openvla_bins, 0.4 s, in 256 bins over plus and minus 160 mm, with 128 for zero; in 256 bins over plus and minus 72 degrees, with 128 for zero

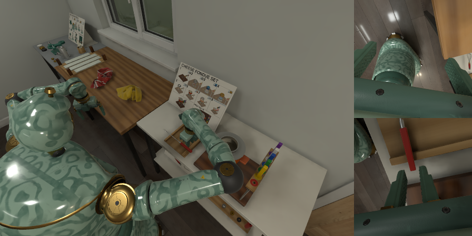R 68 129 855, 1 63 78, 70 -56 44, 21. L -498 -16 960, 4 67 74, 97 -21 14, 110. Base. Camera 824, -4 -66 -75

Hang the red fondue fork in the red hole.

130 143 138 128 128 129 49 128 128 128 128 128 128 255 128 128 128
